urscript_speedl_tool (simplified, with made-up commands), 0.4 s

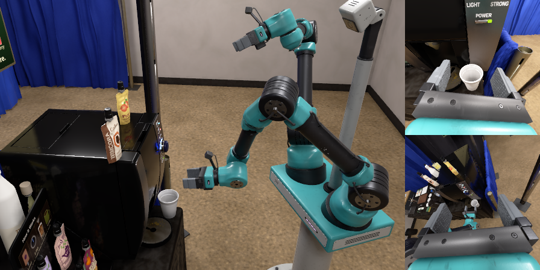R 137 361 1314, -89 44 -14, -1 29 96, 94. L -55 817 1087, -98 14 11, 14 21 97, 83. Camera 1007, 0 50 87, 100 0 0

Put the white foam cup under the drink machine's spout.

right: speedl(in_tool([0.000, 0.000, 0.000, 0.00, 0.00, 0.00]), a=5)
right: rq_move(0)
left: speedl(in_tool([-0.211, 0.024, 0.025, -0.04, -0.08, -0.41]), a=5)
left: rq_move(18)
